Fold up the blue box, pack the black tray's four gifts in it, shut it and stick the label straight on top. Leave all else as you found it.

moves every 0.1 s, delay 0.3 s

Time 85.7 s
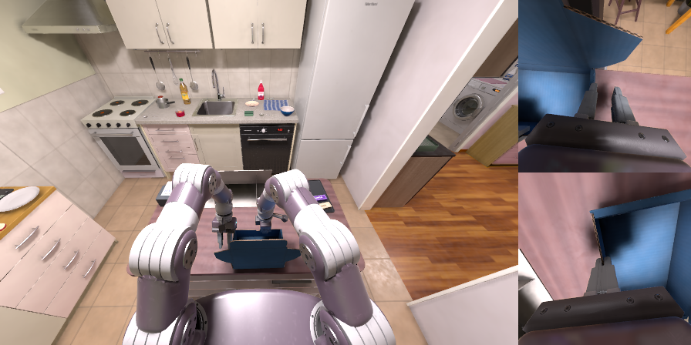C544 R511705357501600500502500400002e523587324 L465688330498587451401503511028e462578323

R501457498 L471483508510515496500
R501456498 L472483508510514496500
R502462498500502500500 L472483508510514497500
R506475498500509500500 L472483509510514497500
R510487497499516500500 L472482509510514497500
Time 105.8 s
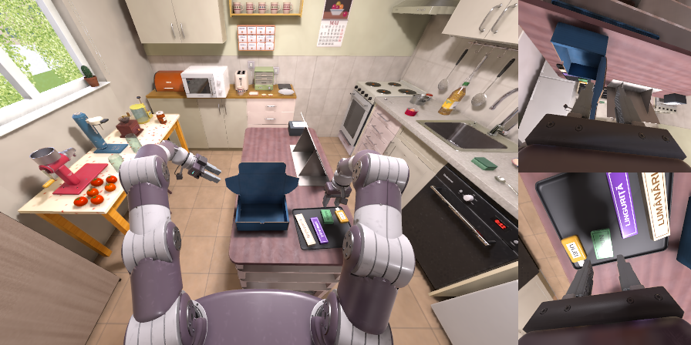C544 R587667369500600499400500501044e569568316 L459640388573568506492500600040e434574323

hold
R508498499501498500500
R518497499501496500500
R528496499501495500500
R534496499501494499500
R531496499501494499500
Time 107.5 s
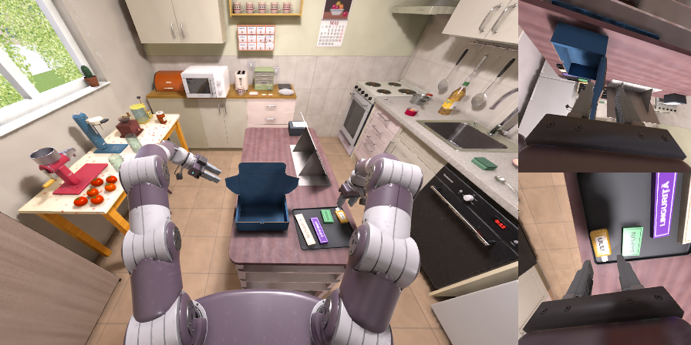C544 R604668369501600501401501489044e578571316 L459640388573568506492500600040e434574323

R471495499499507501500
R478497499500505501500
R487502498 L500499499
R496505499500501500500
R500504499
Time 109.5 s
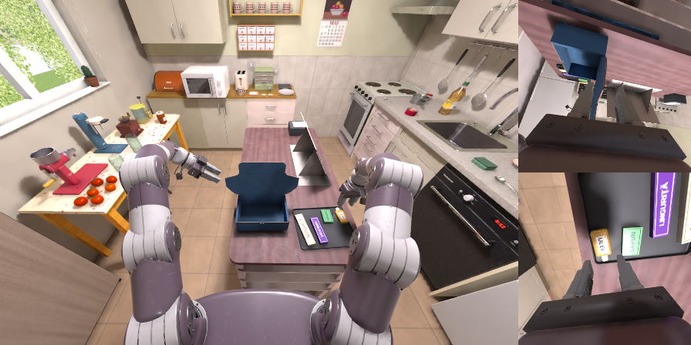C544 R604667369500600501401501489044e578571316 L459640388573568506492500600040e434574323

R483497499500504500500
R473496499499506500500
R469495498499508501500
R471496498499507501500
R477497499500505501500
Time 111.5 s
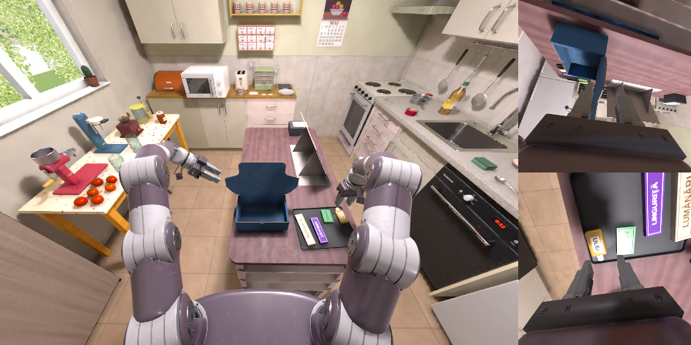C544 R602666369500600501400500491044e576570315 L459640388573568506492500600040e434574323

hold
hold
hold
R492498499500502500500
R483497499499504500500
R473496499499506501500e487491503 Le500502502
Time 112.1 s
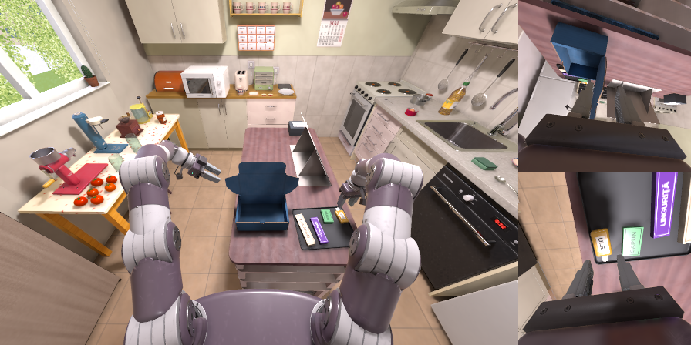C544 R604667369501600502401501489044e578571315 L459640388573568506492500600040e434574323

R468495499499508501500
R470496499499507501500
R477497499499505501500
R488501499500503500500
R496505499
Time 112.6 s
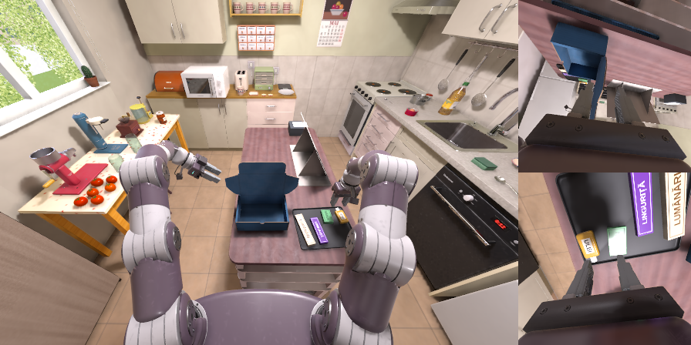C544 R594666369500600500400500498044e572568316 L459640388573568506492500600040e434574323

R500505499
hold
hold
hold
R507498499500498500500
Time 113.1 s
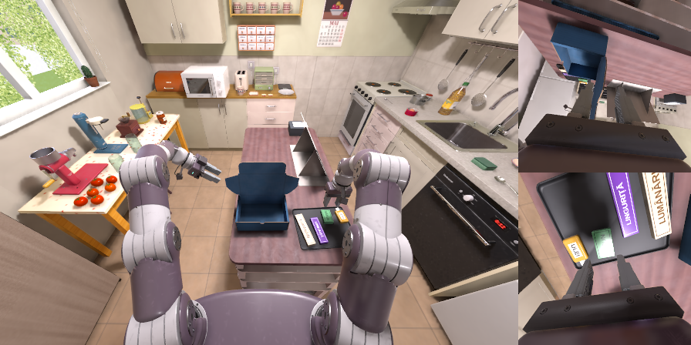C544 R588667369500600500400500503044e569567317 L459640388573568506492500600040e434574323

R517497499500496500500
R526496499501494500500
R531495498501492500500
R529495498501493499500
R522497499501495499500
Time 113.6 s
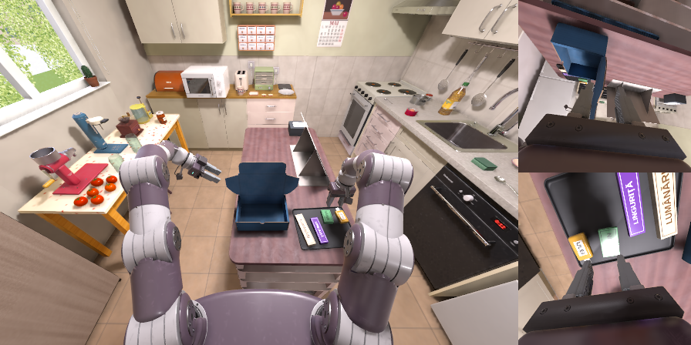C544 R593667369500600500400500499044e571568317 L459640388573568506492500600040e434574323

R512501499
R503505499
R500504499
hold
hold
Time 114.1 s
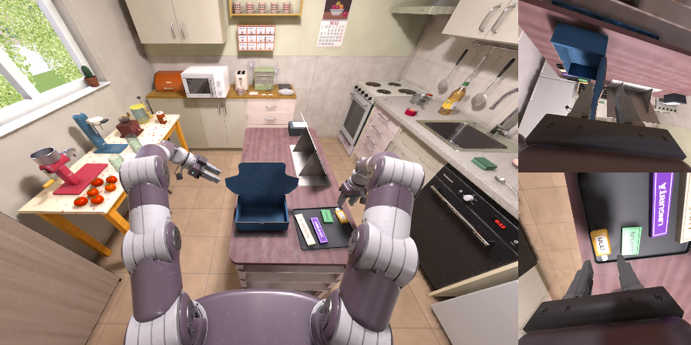C544 R604667369500600501401501490044e578570316 L459640388573568506492500600040e434574324

hold
R492498499500501500500
R483497499500503500500
R473496499499506500500
R469495499499508501500
R471495499499507501500
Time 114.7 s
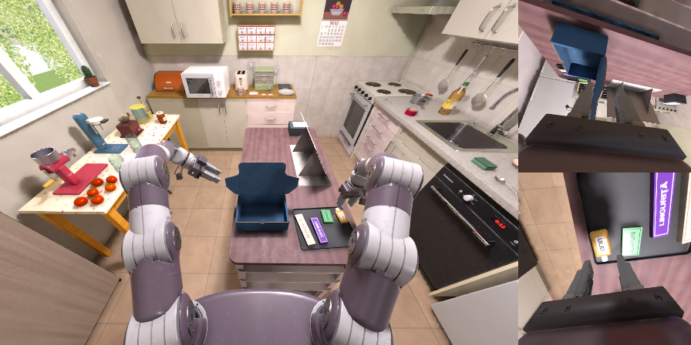C544 R603667369501600501400501490044e577570316 L459640388573568506492500600040e434574323

R477497499499505501500
R487502499500503501500
R496506499
hold
hold
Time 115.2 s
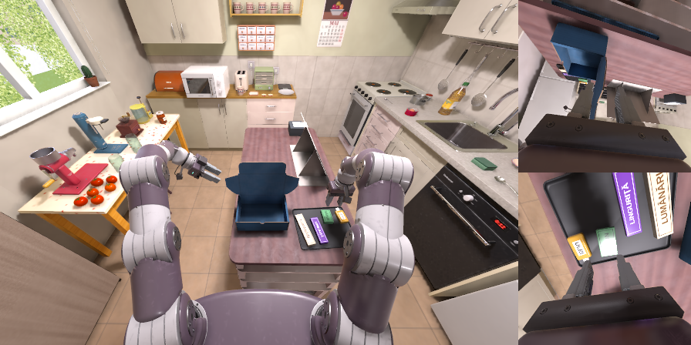C544 R589666369500600500400500502044e570566316 L459640388573568506492500600040e434574324

hold
hold
R508498499500498500500
R517498499500496499500
R527497499501494499500
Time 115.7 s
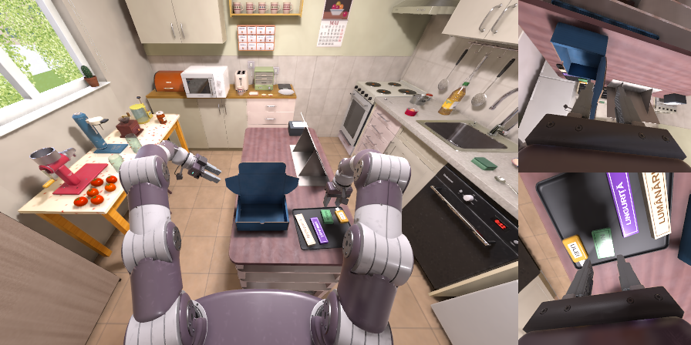C544 R588667369500600500400500503044e570567316 L459640388573568506492500600040e434574323

R531495499501492500500
R529495499501493500500
R523497499501495499500
R513502499501497499500
R503506499
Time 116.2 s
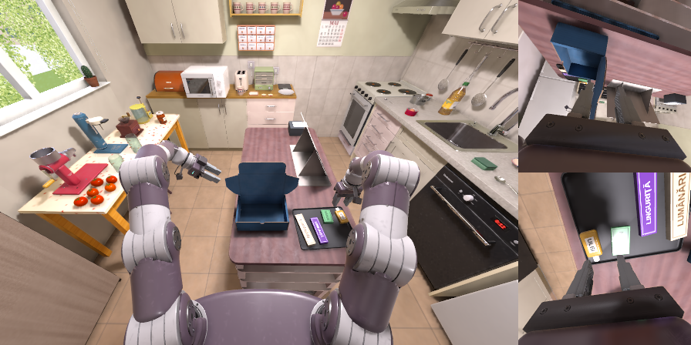C544 R600666369500600501400500493044e575569316 L459640388573568506492500600040e434574323

hold
hold
hold
R492498498500502500500
R483497498499504500500
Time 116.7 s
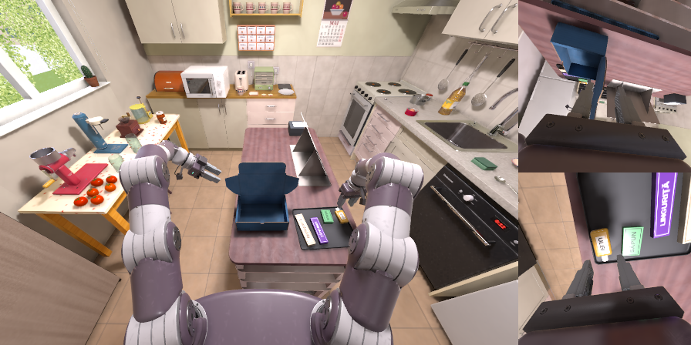C544 R604667369500600502401501489044e578571316 L459640388573568506492500600040e434574323

R473496499499506500500
R468495499499508501500
R470495499499507501500
R477497498499505501500
R488502498500503500500
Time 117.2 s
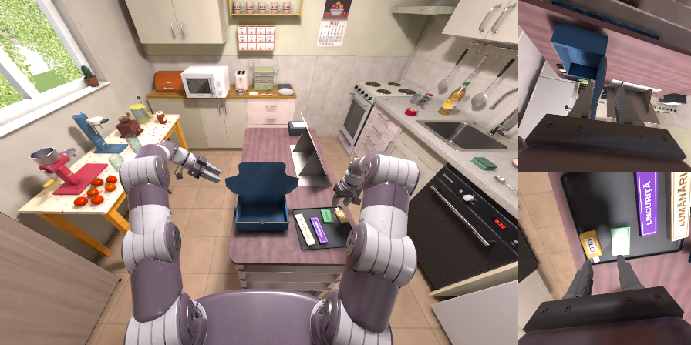C544 R596666369501600501400501496044e574569316 L459640388573568506492500600040e434574323

R496505498
R500504499
hold
hold
hold
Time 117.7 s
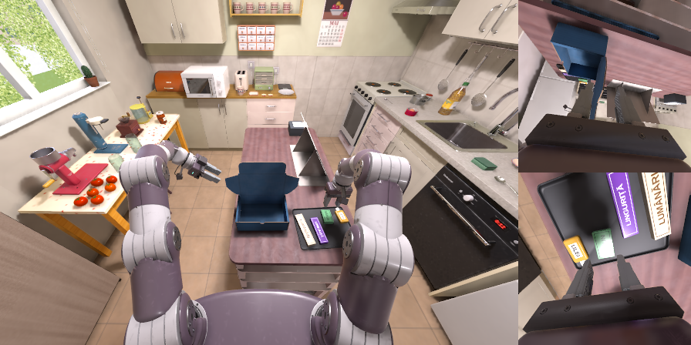C544 R588667368500600500400500503044e569567316 L459640388573568506492500600040e434574324

R508498499500498500500
R517497500500496500500
R526496500501494500500
R531495500501492500500
R529495500501493499500
R522497500501494499500
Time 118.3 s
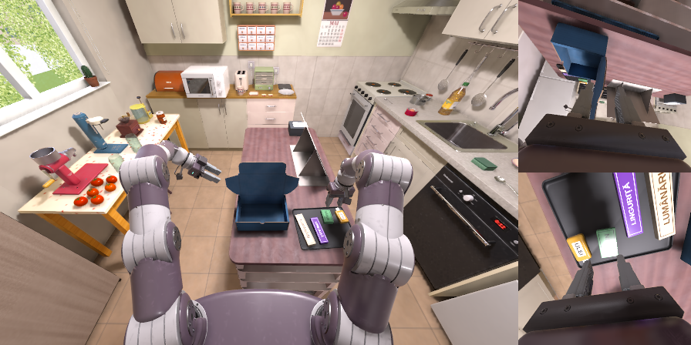C544 R592667369500600500400500500044e571568316 L459640388573568506492500600040e434574324

R512501500
R504505499
R500505499
hold
hold
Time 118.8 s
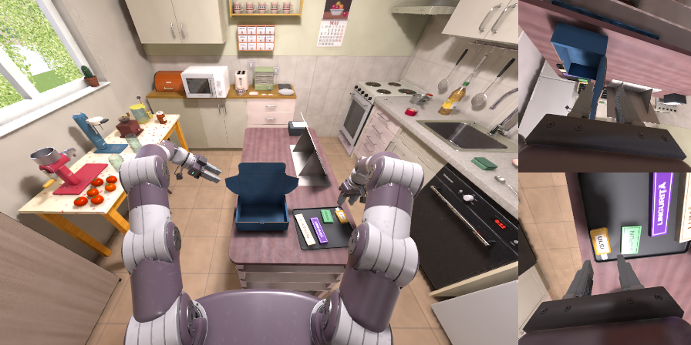C544 R604666369500600501401501489044e577570316 L459640388573568506492500600040e434574324

hold
R492498498500502500500
R482497498500504500500
R473496498499506501500
R469495498499508501500
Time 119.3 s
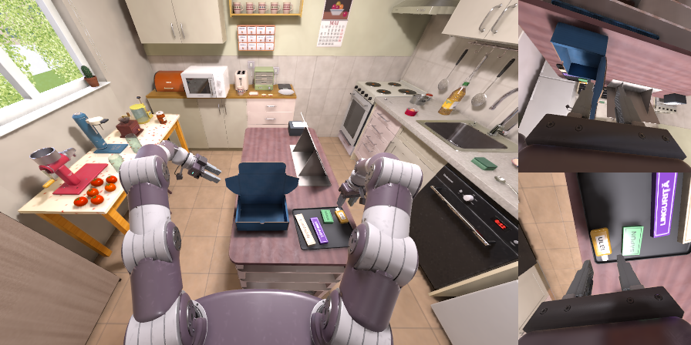C544 R604667369501600501401501489044e578571316 L459640388573568506492500600040e434574323

R471495498499507501500
R477496499499505500500
R487502499500503500500
R496506499
R500504499500500501500
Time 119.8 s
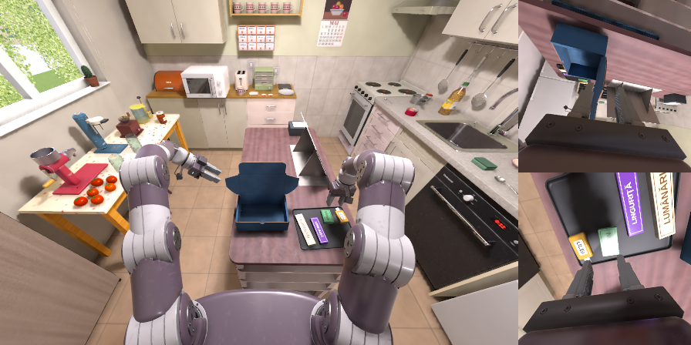C544 R590666369500600500400500501044e571567316 L459640388573568506492500600040e434574324

hold
hold
hold
R508498498500498500500
R517498498500496500500
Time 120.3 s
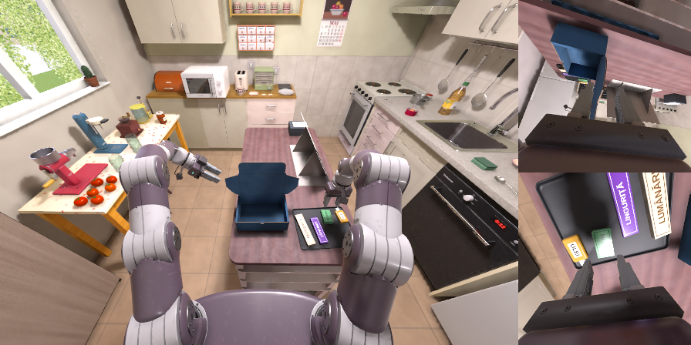C544 R588667369500600500400500502044e569567316 L459640388573568506492500600040e434574323

R526497499501494499500
R531496500501493499500
R529495499501493499500
R522497498501494500500
R512501499
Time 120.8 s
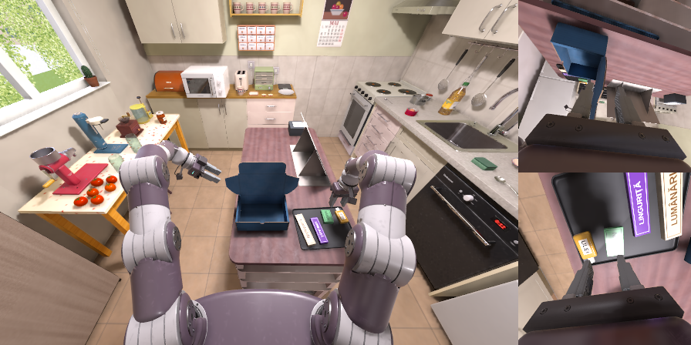C544 R596667369500600500400500496044e573568316 L459640388573568506492500600040e434574323

R504505499
R500504499
hold
hold
R492498499500502500500
